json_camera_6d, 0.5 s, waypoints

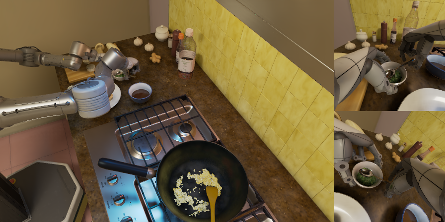R -188 -183 1293, 0 61 79, 50 -69 53, 2, tips 18 39 122, 19 67 124, 6 47 80, -11 44 71. L -252 -205 1330, 51 80 31, -72 59 -36, 76, tips 11 -5 134, 26 -100 136, 7 -94 136, -11 -47 60. Camera 1814, 1 -65 -76
{"right": {"position": [-0.188, -0.183, 1.293], "rotation": [-0.866, -0.394, 0.307, 0.499, -0.686, 0.529], "gripper": 0.002, "thumb": [0.018, 0.039, 0.122], "index": [0.019, 0.067, 0.124], "middle": [0.006, 0.047, 0.080], "ring": [-0.011, 0.044, 0.071]}, "left": {"position": [-0.252, -0.205, 1.330], "rotation": [0.472, 0.044, -0.880, -0.721, 0.594, -0.357], "gripper": 0.076, "thumb": [0.011, -0.005, 0.134], "index": [0.026, -0.100, 0.136], "middle": [0.007, -0.094, 0.136], "ring": [-0.011, -0.047, 0.060]}}

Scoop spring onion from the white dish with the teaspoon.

{"right": {"position": [-0.188, -0.189, 1.286], "rotation": [-0.867, -0.393, 0.307, 0.499, -0.686, 0.529], "gripper": 0.000, "thumb": [0.019, 0.046, 0.122], "index": [0.019, 0.060, 0.124], "middle": [0.006, 0.047, 0.080], "ring": [-0.011, 0.044, 0.072]}, "left": {"position": [-0.252, -0.205, 1.330], "rotation": [0.472, 0.044, -0.881, -0.721, 0.594, -0.357], "gripper": 0.061, "thumb": [0.011, -0.020, 0.134], "index": [0.025, -0.093, 0.136], "middle": [0.007, -0.087, 0.135], "ring": [-0.011, -0.046, 0.061]}}
